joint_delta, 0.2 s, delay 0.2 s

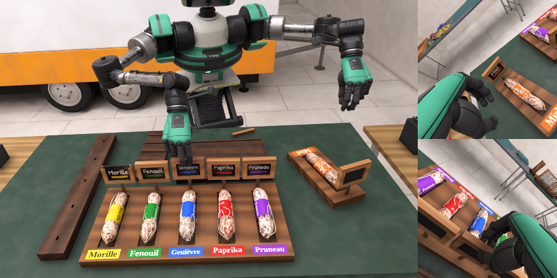R joints 88 48 -76 91 51 -75 57, 639 -234 967, 3 -2 -100, 97 -22 3, 7, tips 16 34 124, 24 57 125, 7 57 124, -10 43 56, -22 42 51. L joints 98 55 -75 84 80 -69 15, 630 268 1049, 1 0 -100, -96 27 -1, 23, tips 15 -28 124, 24 -66 125, 6 -66 125, -10 -40 66, -22 -39 60. Torso joints 233. Base. Camera 1283 -312 1485, -80 18 -57, 26 96 -5

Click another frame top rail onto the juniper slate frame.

R490508495520467511530493t505542476i495480490m498481490r500500500l500500500 L500500500500500500500499t501500500i500500500m499501500r500500500l500500500 B500500500
